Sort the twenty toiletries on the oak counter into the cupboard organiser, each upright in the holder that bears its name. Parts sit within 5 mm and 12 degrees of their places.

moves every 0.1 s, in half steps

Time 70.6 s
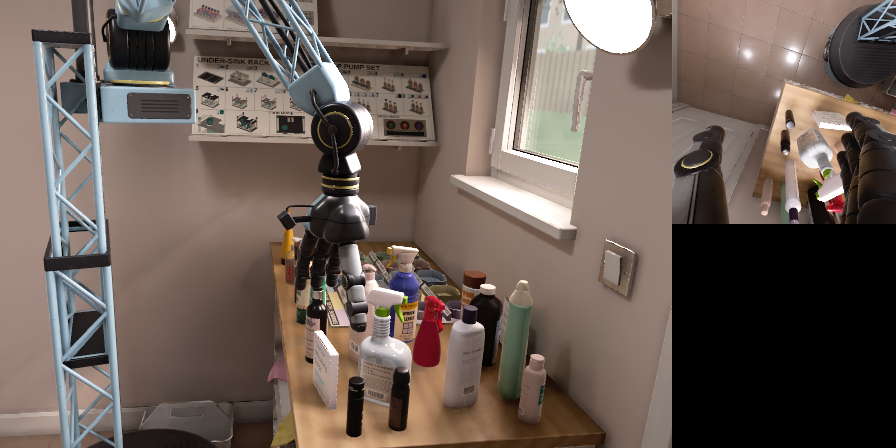C514 R499587466499600501462499592152t500408676i530590678m500590678r470590678e430429495

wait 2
R500498500
Re498502502
hold
Re494504503
hold
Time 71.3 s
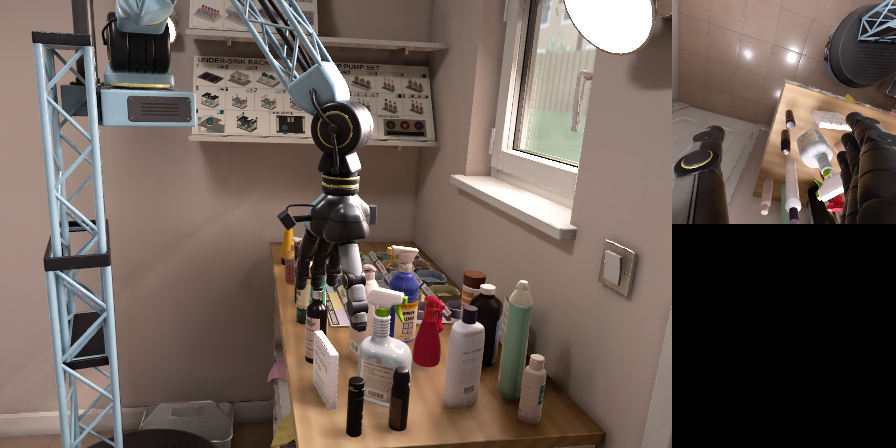C514 R499587466499600500462499592152t500408676i530590678m500590678r470590678e429430495

Re492506503
R500498500e493506505
Re491508506
Re491508506
Re491510506
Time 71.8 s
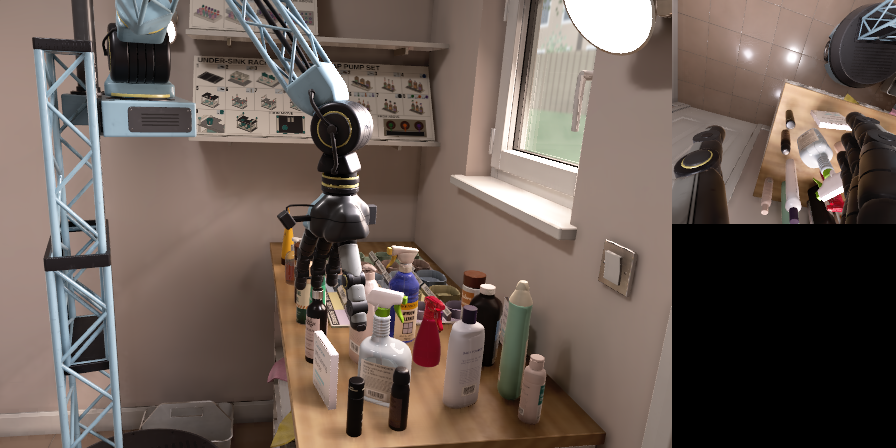C514 R498587466500600500462499593152t500408676i530590678m500590678r470590678e427432496

Re489510506
Re489512508
R500498502e489514508
Re487514508
Re488514510
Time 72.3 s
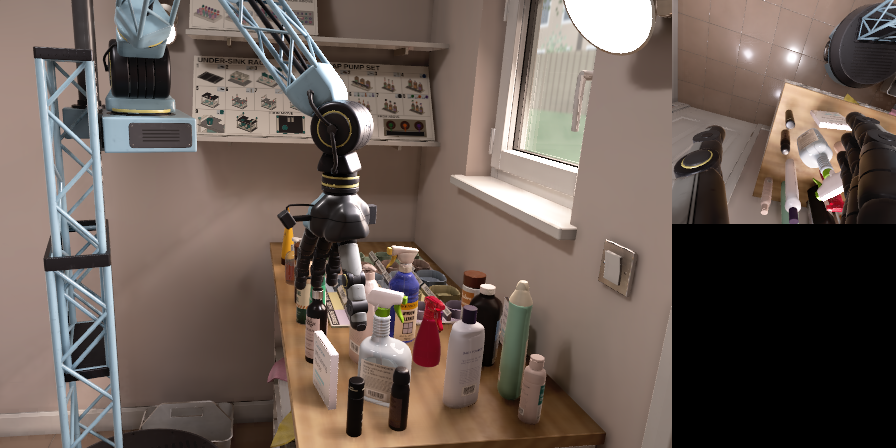C514 R499587466500600500462499592152t500408676i530590678m500590678r470590678e425435499

Re488518510
Re486518511
Re486518511
Re488518510
Re488518510
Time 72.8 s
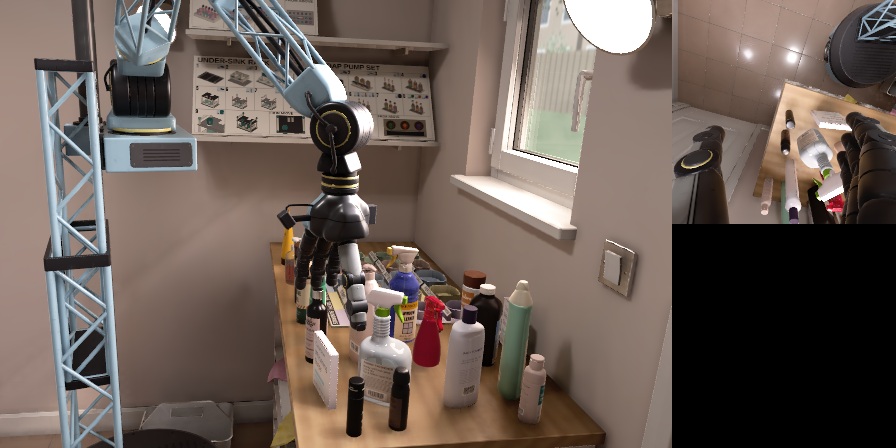C514 R499587466500600500462500592152t500408676i530590678m500590678r470590678e421440502

Re488518510
Re488520510
Re488520512
Re488520512
Re488520512
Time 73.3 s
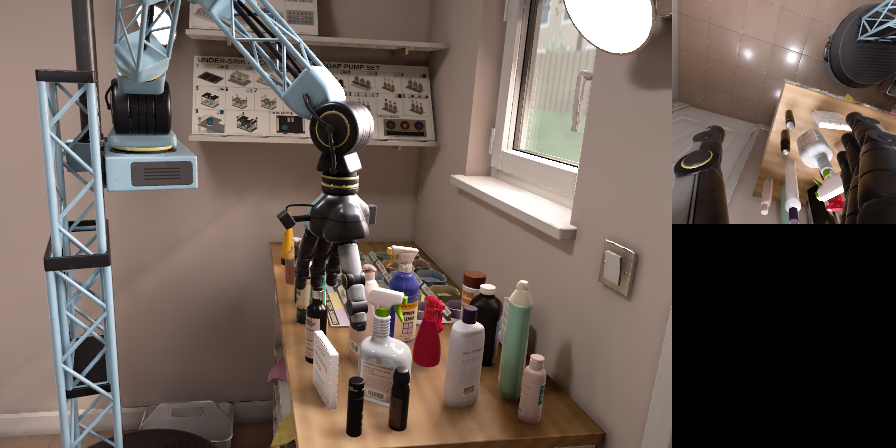C514 R499587466500600500462499592152t500408676i530590678m500590678r470590678e418445505

Re488520512
Re488522512
Re488522512
Re488522512
Re490522512
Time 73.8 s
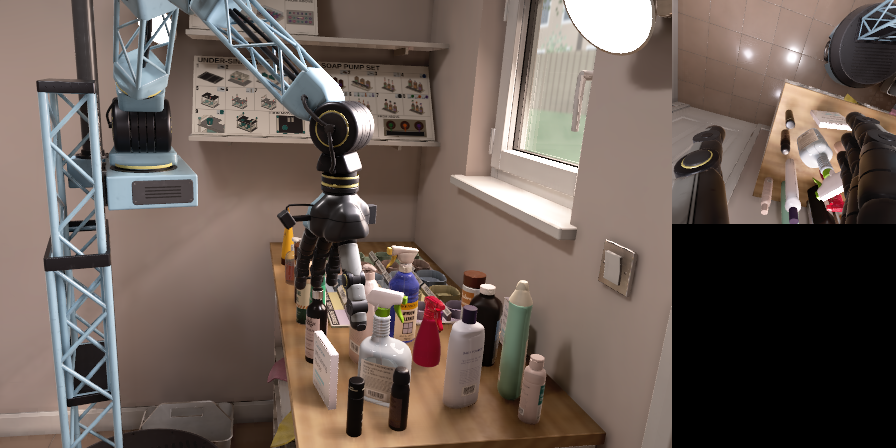C514 R499587466500600500462499592152t500408676i530590678m500590678r470590678e414450508

Re490522512
Re490522512
Re490524512
Re490524512
Re490524512
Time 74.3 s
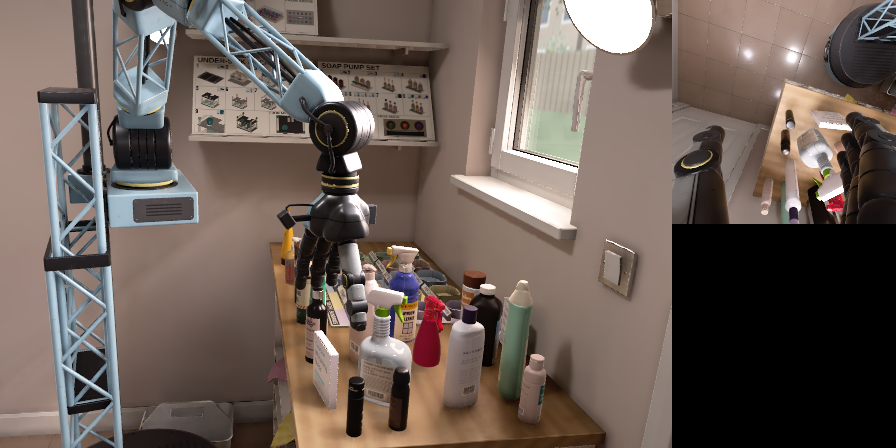C514 R499587466500600500462499592152t500408676i530590678m500590678r470590678e412456512

Re492524512
Re492524512
Re492524512
R498500500e492526512
Re492526512
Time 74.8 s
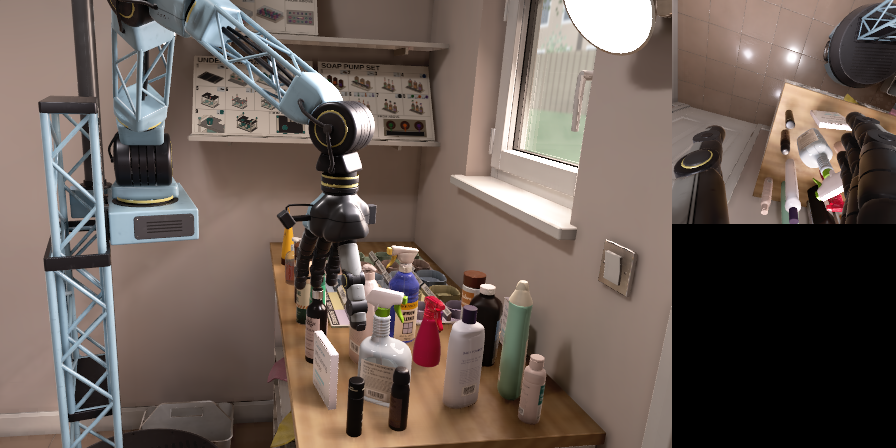C514 R498587466500600501462499592152t500408676i530590678m500590678r470590678e409463515

Re494522511
Re495518509
Re497516505
Re499514504
R500502500
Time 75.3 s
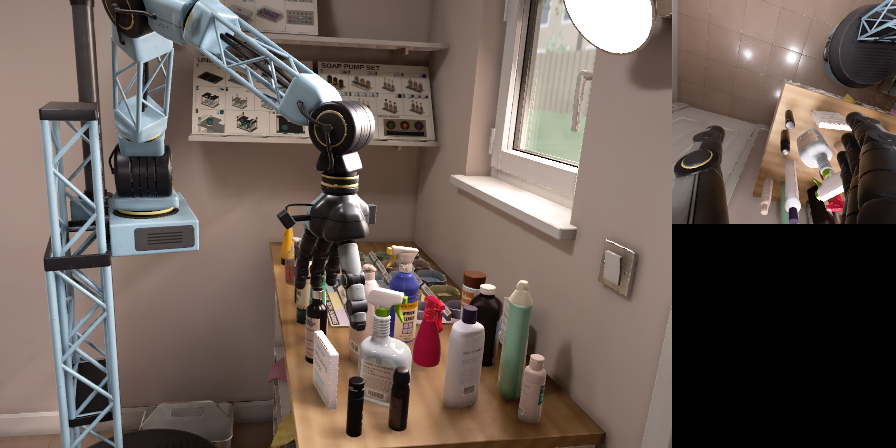C514 R499587466499600501462499592152t500408676i530590678m500590678r470590678e408467517

Re499510504
hold
hold
R500500500e498504500
hold
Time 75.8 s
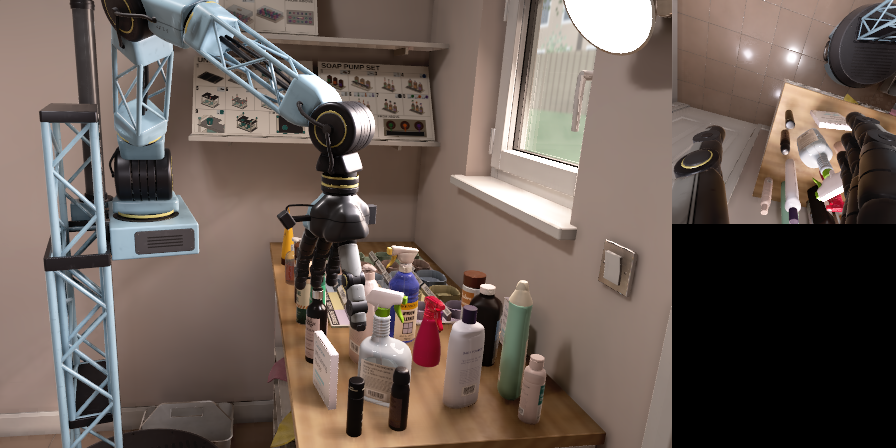C514 R499587466500600501462499592152t500408676i530590678m500590678r470590678e408469518

hold
hold
hold
R519512517t500502500i500498500m500498500r500498500
R538526534t500505500i500495500m500495500r500495500
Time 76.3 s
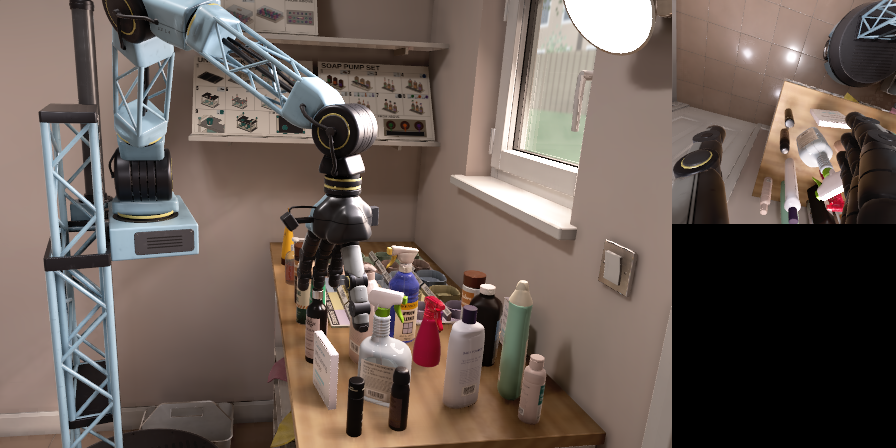C514 R501589469500600501462499592152t500409676i530589678m500589678r470589678e408470518

R550550540t500508500i500492500m500492500r500492500
R545572535498498500500t500510500i500490500m500490500r500490500
R533588529t500510499i500490499m500490499r500490499
R522594523500498498500t500509499i500490499m500490499r500490499
R509596515500498498500t500507500i500490500m500490500r500490500
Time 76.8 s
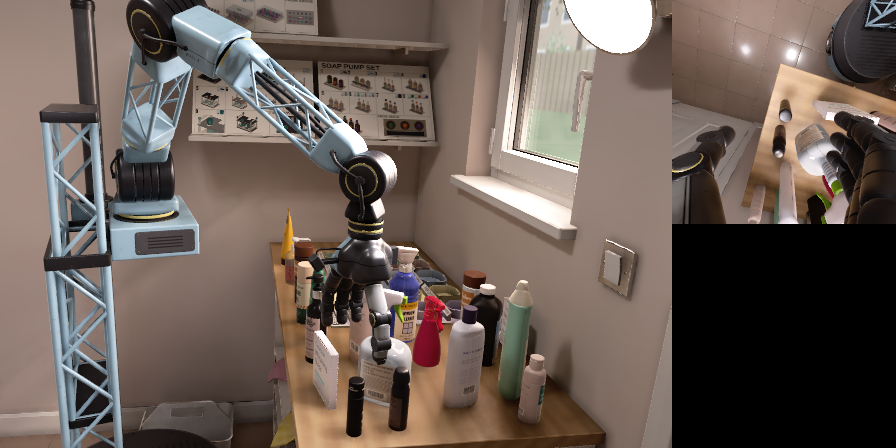C514 R510610476499600500461499592127t500423676i530573678m500573678r470573678e420477514

R499594506t500506500i500489500m500489500r500489500
R499576504500498498500t500506500i500489500m500489500r500489500
R498552500t500507500i500488500m500488500r500488500
R498526498t500508499i500489500m500489500r500489500
R498508500t500509499i500488500m500488500r500488500
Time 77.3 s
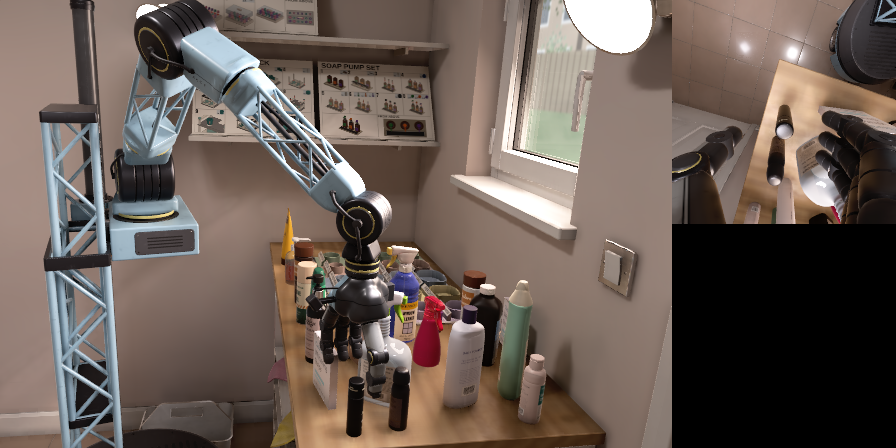C514 R510625477500600500460500592101t500432676i530556678m500556678r470556678e425485510

R500500502t500509500i500489500m500489500r500489500
Rt500510500i500488500m500488500r500488500
Rt500510500i500488500m500488500r500488500
Rt500511500i500488500m500488500r500488500
Rt500510500i500495500m500495500r500495500
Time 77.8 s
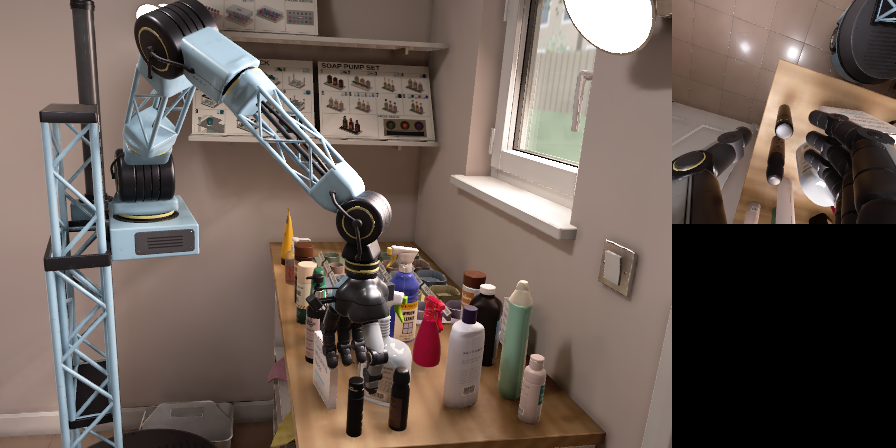C514 R510625477500600500460500592070t500446676i530539678m500539678r470539678e425485510

Rt500511500i500495500m500495500r500495500
Rt500511500
Rt500512500
R500514498t500512500i500495500m500495500r500495500
R501536496t500502500i500497500m500497500r500497500
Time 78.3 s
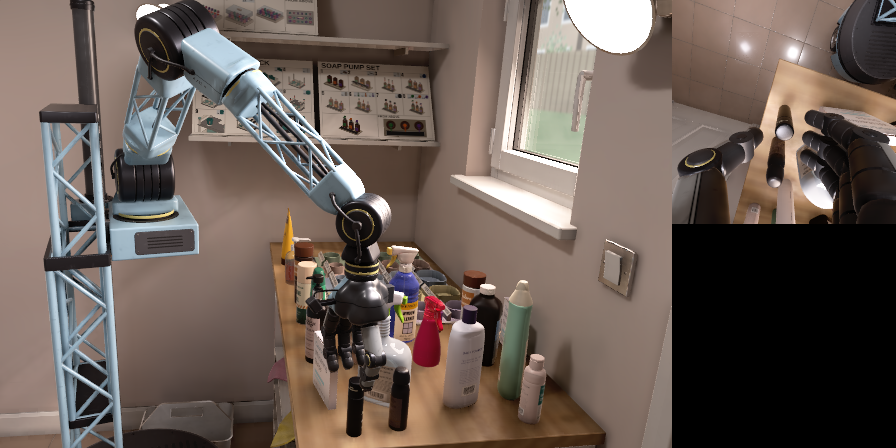C514 R510627477500600500460500592050t500461676i530534678m500534678r470534678e425485509

R501546496t500508498i500492499m500492499r500492499e513528483
R502540498498500500500t500502500i500498500m500498500r500498500e512524486
R500524500t500504500
R500510500t500510498i500496499m500496499r500496499
R498502500t500502500i500501500m500501500r500501500
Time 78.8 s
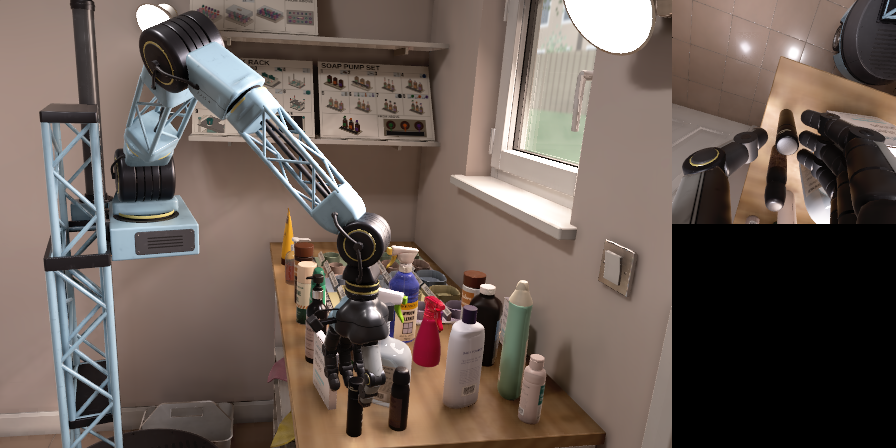C514 R510635476500600499460501591038t500468675i530529677m500529677r470529677e428490507

R498500500
Rt500498501i500501501m500501501r500501501
Rt500502501i500497501m500497501r500497501
Rt500507500i500492500m500492500r500492500
Rt500510500i500490500m500490500r500490500
Rt500510500i500494500m500494500r500494500
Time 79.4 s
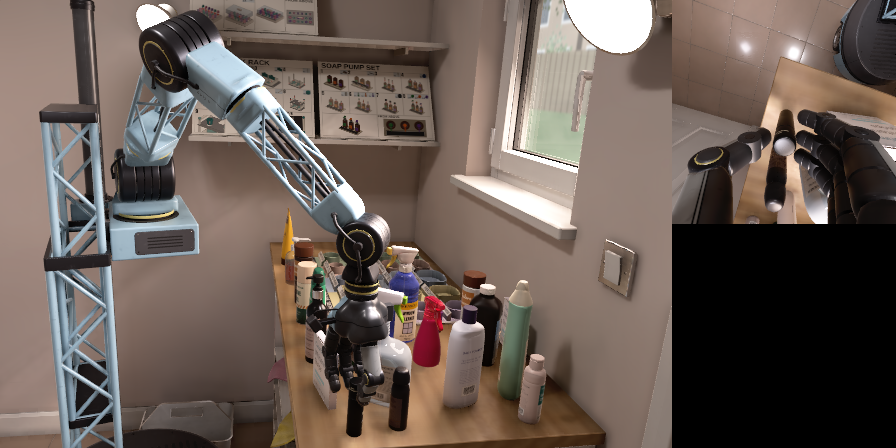C514 R510635476500600499460501592029t500472676i530524678m500524678r470524678e427490507

Rt500504500i500495500m500495500r500495500
Rt500501500i500500499m500497499r500500499
Rt500503498i500499499m500495498r500499499
Rt500507497i500498499m500493497r500498499
R500480500
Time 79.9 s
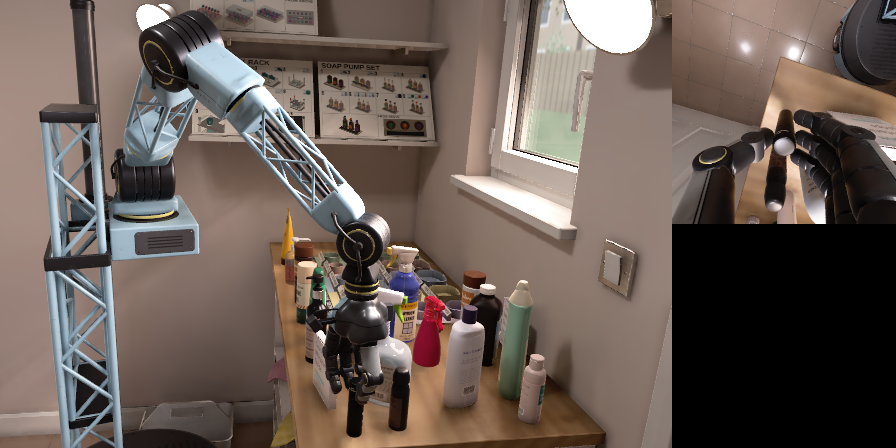C514 R510635476500600499460501592026t500475676i530521677m500524679r470521677e427490507

R500450502t500507498i500497500m500492498r500497500
R498420511
R496402521
R492398534502502502500i500498499m500490497r500498499
R486402549502504502500t500506498
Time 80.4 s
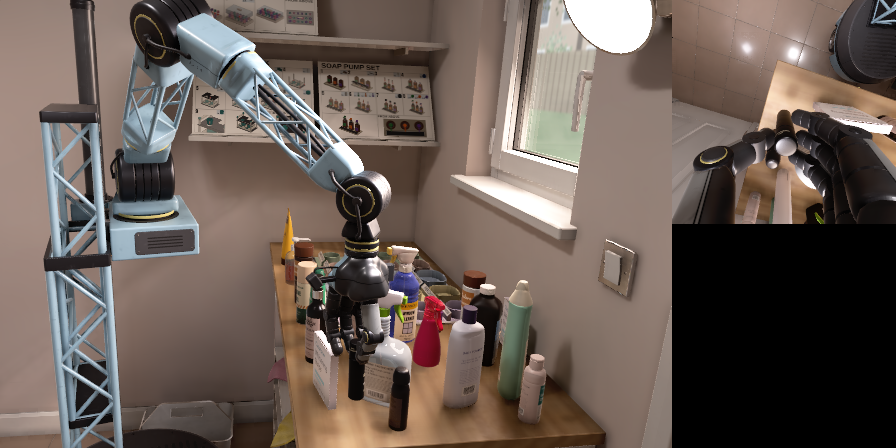C514 R509614480500600499460501592025t500477675i530518677m500525679r470518677e421478514

R485410564502506502500
R483418576502506502500
R482428584502506502500
R479436591502508502500
R480446599502508502500
